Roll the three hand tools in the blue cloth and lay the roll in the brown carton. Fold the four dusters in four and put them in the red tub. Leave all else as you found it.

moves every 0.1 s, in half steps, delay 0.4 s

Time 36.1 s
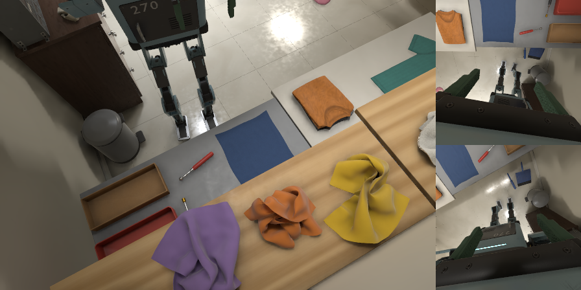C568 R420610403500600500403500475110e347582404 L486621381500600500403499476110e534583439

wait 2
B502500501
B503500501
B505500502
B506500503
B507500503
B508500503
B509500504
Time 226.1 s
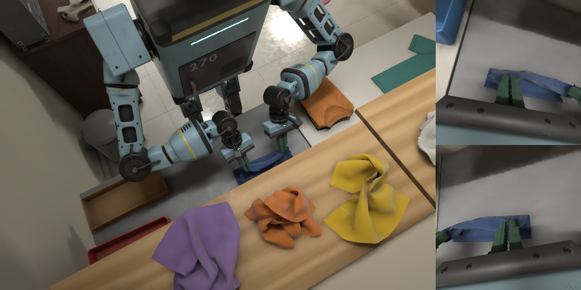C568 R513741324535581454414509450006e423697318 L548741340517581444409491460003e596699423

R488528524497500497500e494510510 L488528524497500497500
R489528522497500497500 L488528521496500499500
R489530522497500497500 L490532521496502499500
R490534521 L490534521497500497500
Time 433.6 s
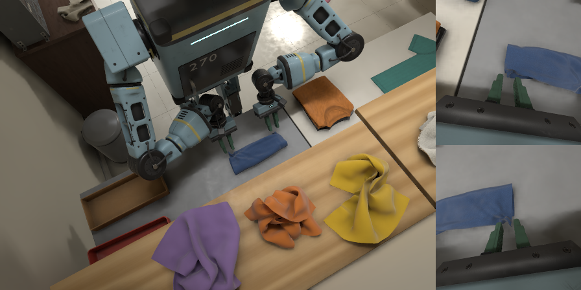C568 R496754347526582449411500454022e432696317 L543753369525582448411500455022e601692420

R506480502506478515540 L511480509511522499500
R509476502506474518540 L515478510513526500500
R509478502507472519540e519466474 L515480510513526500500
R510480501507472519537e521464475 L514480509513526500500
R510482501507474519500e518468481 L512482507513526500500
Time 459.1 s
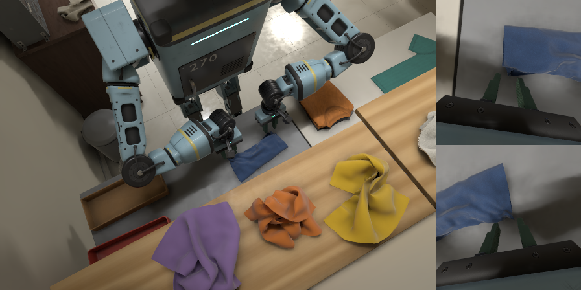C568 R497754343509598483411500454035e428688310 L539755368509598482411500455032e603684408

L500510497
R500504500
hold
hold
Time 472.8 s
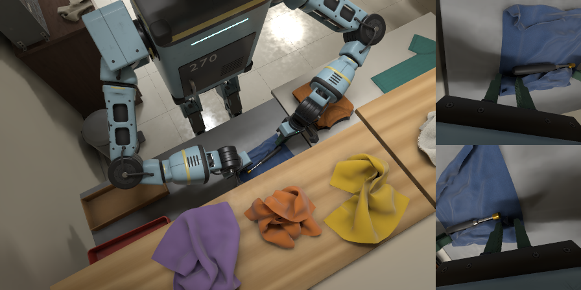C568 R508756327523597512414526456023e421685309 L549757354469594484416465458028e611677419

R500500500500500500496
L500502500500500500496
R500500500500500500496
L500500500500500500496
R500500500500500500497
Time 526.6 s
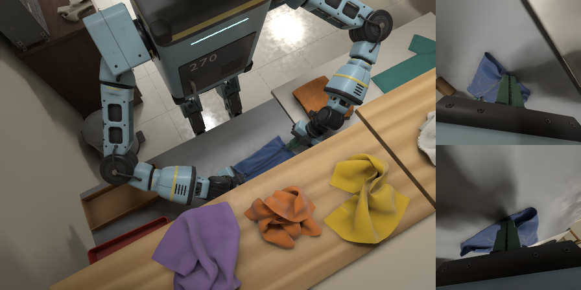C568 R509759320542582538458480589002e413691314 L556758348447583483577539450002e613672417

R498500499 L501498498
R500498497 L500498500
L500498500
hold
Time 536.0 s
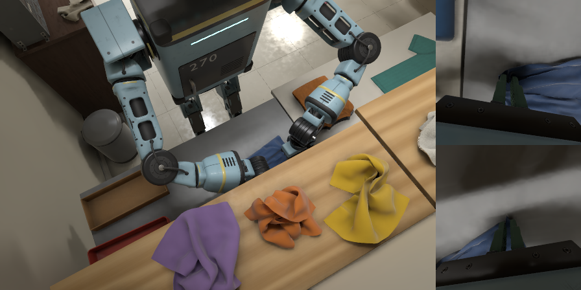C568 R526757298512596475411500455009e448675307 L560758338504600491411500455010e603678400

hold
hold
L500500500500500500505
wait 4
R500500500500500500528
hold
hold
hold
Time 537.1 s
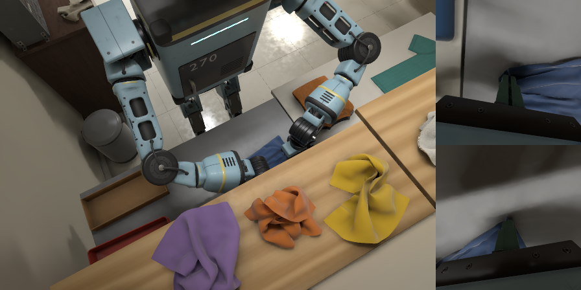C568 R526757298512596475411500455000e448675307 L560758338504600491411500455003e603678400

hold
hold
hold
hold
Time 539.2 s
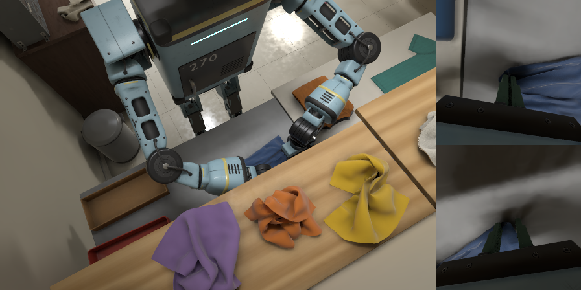C568 R527760297508599485411501455028e451676308 L560758338504600491411500455003e603678400

hold
R500500500500500500496
hold
R500500500500500500496
hold
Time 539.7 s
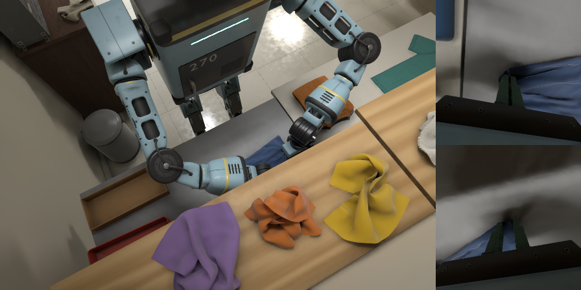C568 R527760297508598485411500455020e451676308 L560758338504600491411500455003e603678400

R500500500500500500497
hold
R500500500500500500497
hold
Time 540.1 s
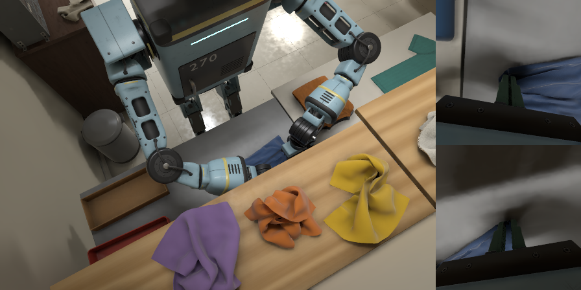C568 R527760297508598485411500455012e451676308 L560758338504600491411500455003e603678400

R500500500500500500497
hold
hold
hold
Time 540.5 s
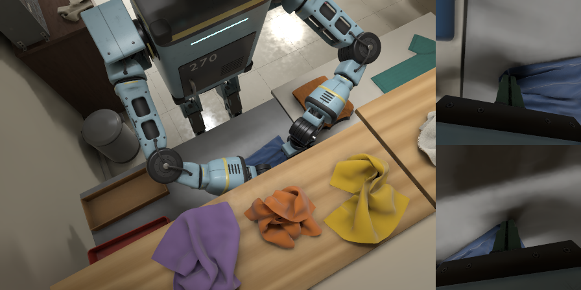C568 R527760297508598485411500455003e451676308 L560758338504600491411500455003e603678400

hold
R500502500500500500505
hold
hold
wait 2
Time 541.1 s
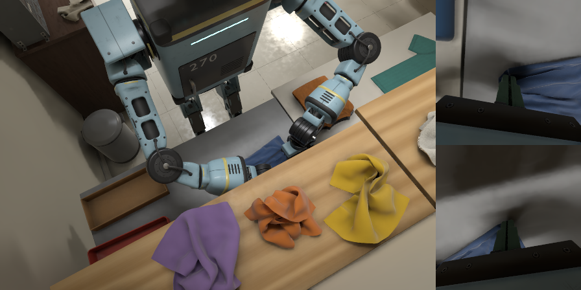C568 R527760297508598485411500454001e451676308 L560758338504600491411500455003e603678400

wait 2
R499490502497500497500 L500494500
R498482506493500496500 L500490500
R498478506493500496500e491484489 L501488498498500499500
R498478506493500496500 L498488499
R498476506493500496500 L500488497498500499500
R496480507493500496500 L501488498
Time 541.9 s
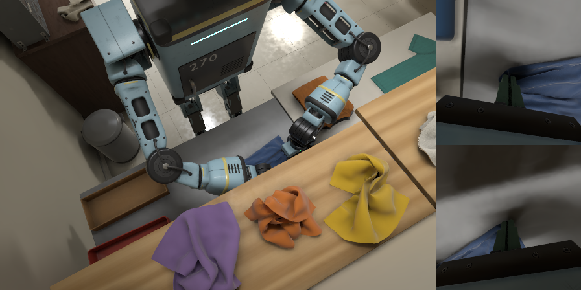C568 R527759297509598484411500454001e450676308 L560757338504600491411500455003e603678400

R496480505491500495500 L500488500498500499500
R496480507491500495500 L500488500
R495480509493500496500 L500488500498500499500
R495482509493500496500 L500488500
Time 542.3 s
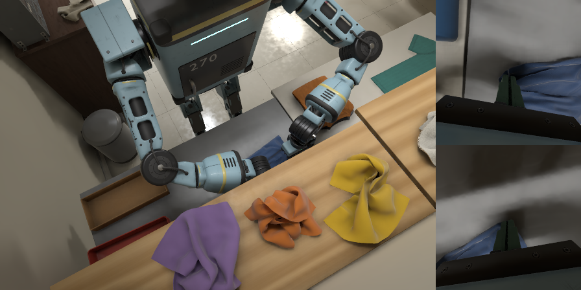C568 R526754298511597478411500454001e448673306 L560755337505599490411500455003e604676400

R497482510 L500488500
R495482512498500499500 L499488502498500499500
R494482510498500499500 L497486503
R493484512497500500500e495488493 L496486505498500499500
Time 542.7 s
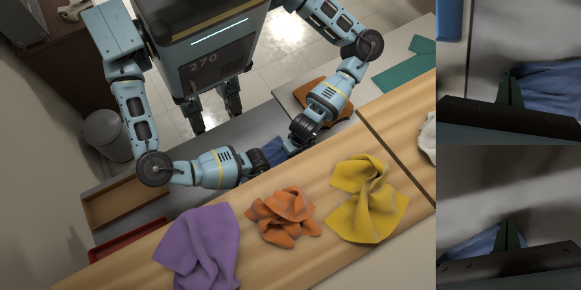C568 R525750300515595472411500454001e445672304 L560752337506599489411500455003e604675400

R493482512497500500500e497488495 L495486506
R494482513498502499500e494492495 L496488507
R493484515498502499500e493494496 L496486507497500500500
R491486516498500499500e494494498 L494488510
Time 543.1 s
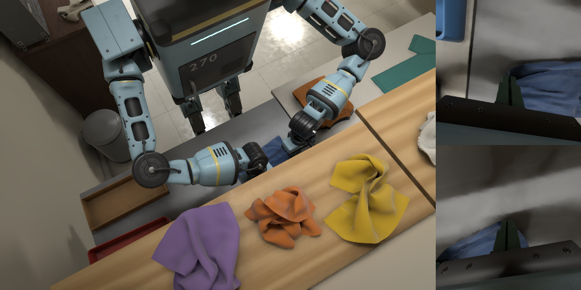C568 R524746302516594469411500454001e443670303 L560749338506599488411500455003e605674401

R491486514 L494488510498500499500
R491488514498500499500 L495490512
R490490515497500500500 L494492510
R491490516 L495494509498500499500
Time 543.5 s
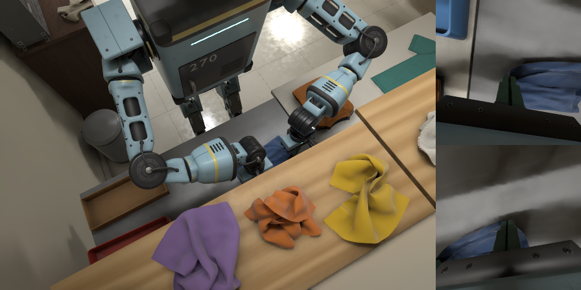C568 R522742305516593467411500455001e442669302 L559746339506599487411500455003e606674402

R491492516 L495494509
R490494518 L495496512498500499500
R487494518 L494496510
R487494518 L493496512497500500500
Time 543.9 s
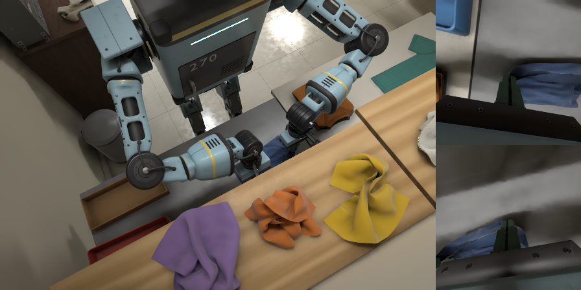C568 R520739309517592466411500455001e441668302 L557744342507599486411500455003e607673403

R489494519 L494496513
R489494519 L494496513498500499500
R487496518 L493496512498500499500
R487496518503500500500 L493496512498500499500
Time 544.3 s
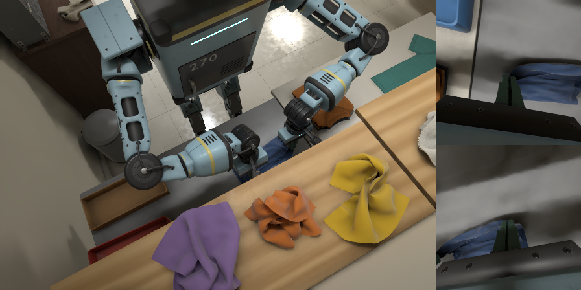C568 R518738312517592466411500455001e439668302 L557743344508599485411500455003e607673404

R486496520e497496497 L495498512498500499500
R488498521 L494498513498500499500
R489500519 L494500513498500499500
R490498518 L493500512497500500500
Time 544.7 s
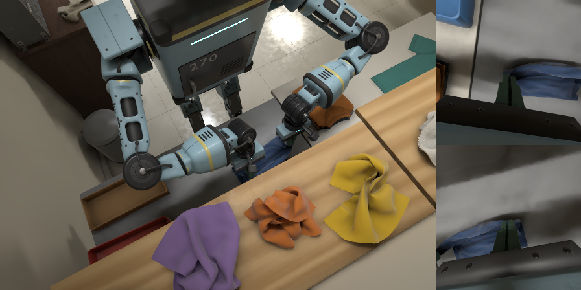C568 R515736316517592466411500455001e438668302 L555742347508598483411500455003e608673405

R489500517 L493500512496500499500
R487502518 L494500513497500497500
R487504518 L495502512497500497500e502498501
R489506519498500499500 L495504512497500497500
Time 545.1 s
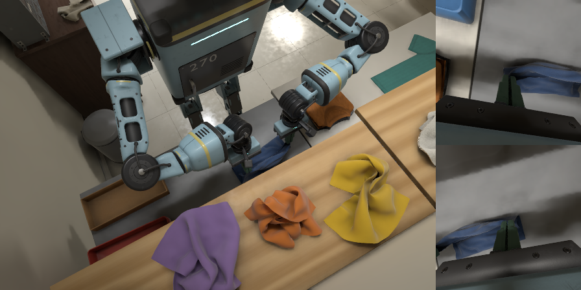C568 R513735321517593467411500455001e437668301 L554741349509598482411500455003e608674406

R489508519 L493504512496500499500
R487510518 L493506515496500499500
R487510518497500500500 L495506512495500496500
R489510517 L494508510495500496500
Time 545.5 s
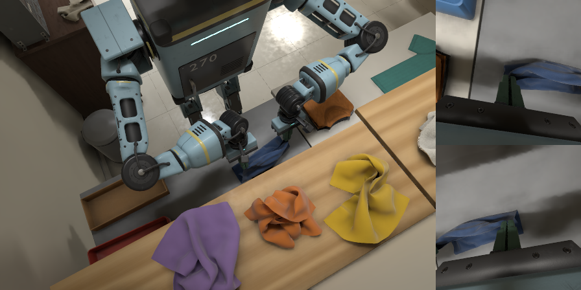C568 R510736325517593467411500455001e437669302 L552742352510597479411500455003e608674408

R490512515e503506503 L493508512496500499500
R490512515e500504503 L494508510496500499500
R491512516498500499500e499508504 L494508510496500499500
R493512515e499512504 L494508510497500497500
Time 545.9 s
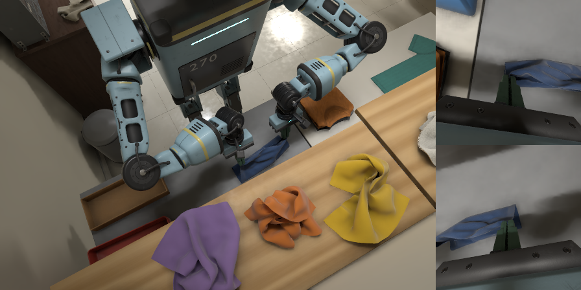C568 R507738329518592465411500455001e436672303 L551743355512596476411500455003e608676409

R491514514497500497500e499514504 L495508509495500496500
R491512511 L496508507494500498500
R491512511494500498500 L495508509494500498500
R493516512494500498500 L495510509493500496500
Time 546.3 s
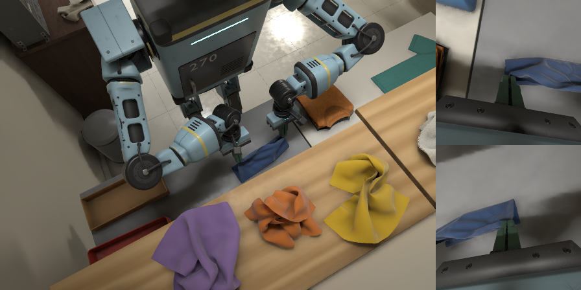C568 R505740332518592464411500455001e437674304 L549744357513595473411500455003e608677410

R494518510494500498500 L496510507493500496500
R495518509 L496510507493500496500
R494520510497500497500 L496514507494500498500
R494520508495500496500 L496514507494500498500
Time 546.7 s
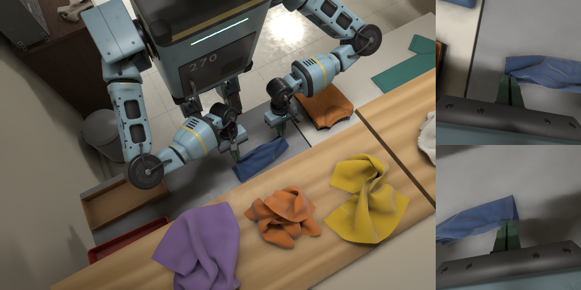C568 R503743335520590462411500455001e437676305 L548746359515594469411500455003e607680411

R495520506494500498500 L498512506493500496500
R495520506494500498500 L496512505
R496512505 L497508503497500497500
R499504502
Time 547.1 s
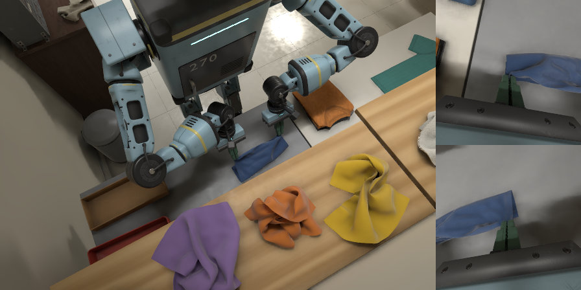C568 R502747337521589459411500455001e437680307 L548749361518592464411500455003e606683413

Re505494497
hold
hold
R499504502498500499500 L499504502497500497500
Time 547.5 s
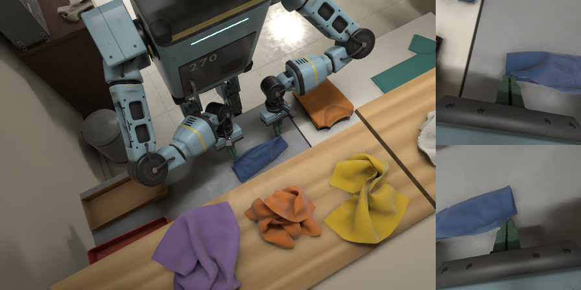C568 R501751338523587455411500455001e437683309 L547751362520590461411500455003e605685414

R499510502497500497500 L497508503494500498500
R499514504496500499500 L498510506493500496500
R499514504496500499500 L498510506493500496500
R499512502497500497500 L496510505493500496500e494506500
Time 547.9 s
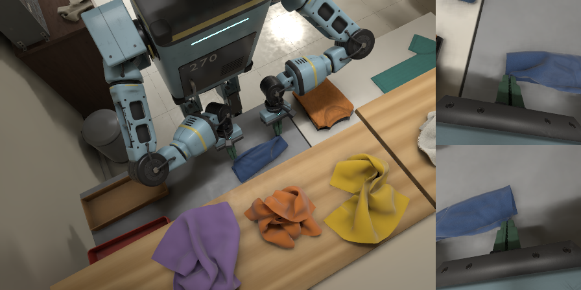C568 R501751339523587455411500455001e438683308 L547751362520590461411500455003e605685414

R500512500495500496500 L497510503493500496500e496506499
R501514498 L497510503493500496500
R500514500496500499500 L497512503493500496500
R501512498496500499500 L499510502493500496500
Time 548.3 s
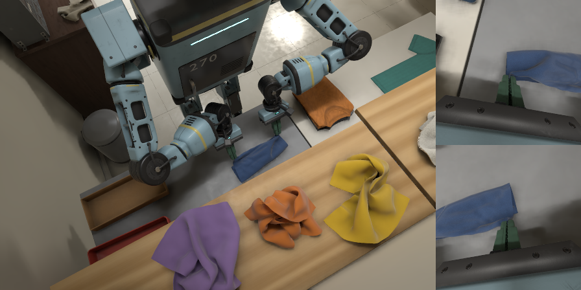C568 R501753339524585453411500455001e438685310 L547753363522587457411500455003e604687415

R500514497497500497500 L499512504493500496500
hold
hold
hold
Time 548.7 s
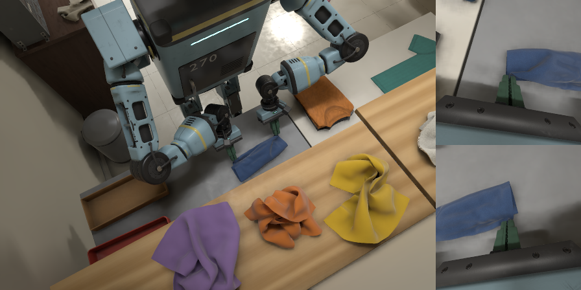C568 R501756339525583451411500455001e438687311 L546755364524584452411500455003e602689416

hold
R500500500499500502516 L500500500500500500516
hold
hold
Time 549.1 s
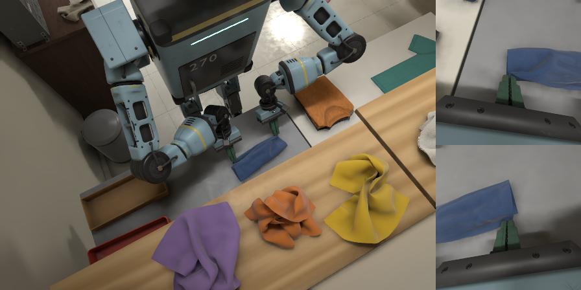C568 R501758339526582449411501455001e438688312 L546757364526582448411500455003e602691417

hold
hold
hold
hold
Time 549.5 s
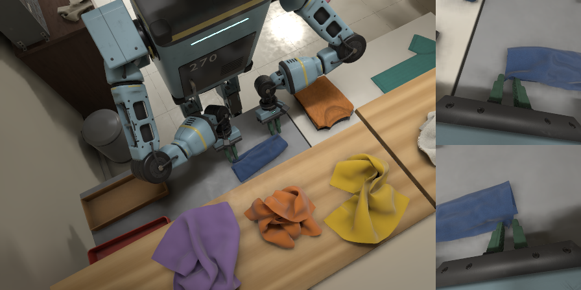C568 R501758339526582449411500455017e438688312 L546757364526582448411500455019e602691417

hold
R496496507 L496496507
R493494515 L493492515
R490492518 L493492518
R490492518e503500500 L493492518
R494496510
hold
L500500500
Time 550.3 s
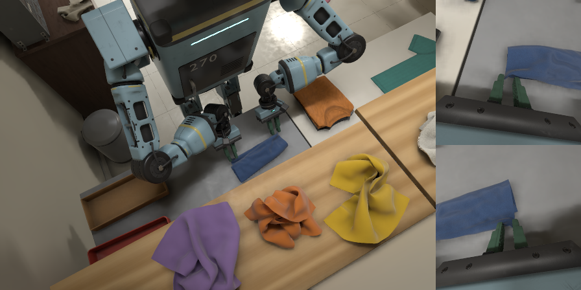C568 R500758340526582449411500455017e438689312 L545756366526582448411500455019e602691417

hold
R500498500503500500522 L499498502503502500540
R494486500510500503500 L502488504511512499540
R486474498516500509500 L505476507520520498540
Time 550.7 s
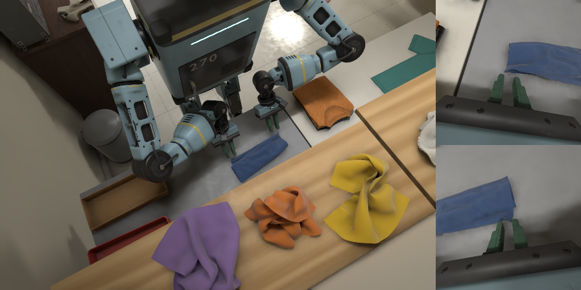C568 R499757342526582449411500455017e439689312 L544755368526582449411500455019e601692418

R478470495519500511500 L506472508523524498540e524458484
R474472497522500511500 L507474511525524498540
R470472496522500511500 L507476511525524498529
R467476493521500512500 L506476508525526498500
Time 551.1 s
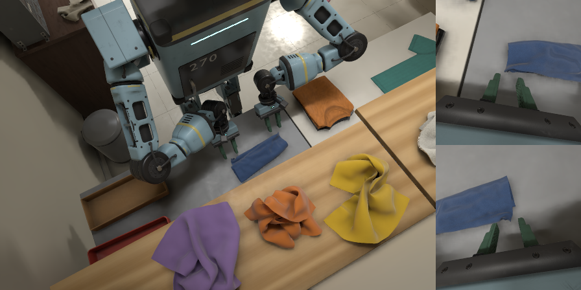C568 R498755343525584452411500455039e438688311 L544754369524583451409502458033e603690418

R464480490519500511500e457462480 L508478506523526498500
R458482488521500510500e450460482 L508480506518528500500
R450482484521500510500e439458485 L508480506517530499500
R440482481519500511500 L509480508517530499500
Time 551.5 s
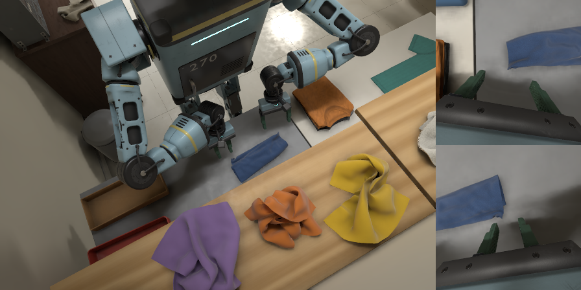C568 R491748342517593468411500455039e430681306 L546748371517592464403510479091e607681415

R434482479519500511500 L510480506517530501500
R430486478521500510500 L510484503517530501500
R427488475521500510500 L510486503516530500500e511462491
R425492474519500511500 L510488503516532500500
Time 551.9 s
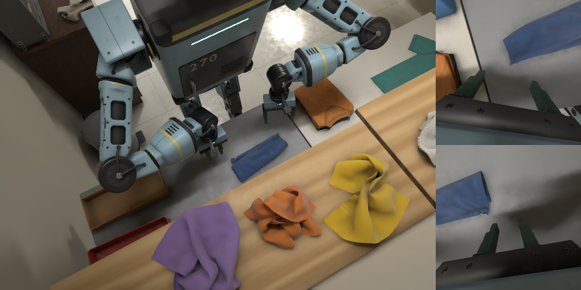C568 R481744339509598482411500454039e419672302 L547743372511596475401513503091e611673413

R427496475515500510500 L510494503516532500500
R430498475512502507500e430466525 L509498502513530500500
R430498475509500505500e432468532 L509498502510530501500
R431498473e431474539 L507500501509532502500
